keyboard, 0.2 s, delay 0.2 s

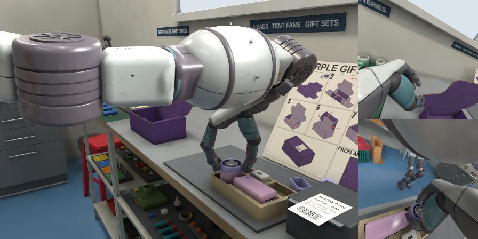R 101 294 691, 0 100 -2, -94 0 33, 46, tips 21 23 153, 30 90 154, 6 89 154. L -143 184 1383, 47 58 -67, -82 0 -58, 30, tips 22 -33 153, 30 -83 155, 6 -83 154. Base. Camera 368, -1 26 97, 100 6 0

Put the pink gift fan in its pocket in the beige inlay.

R> z10 thumb 0 -5 0 index 0 5 0 middle 0 5 0
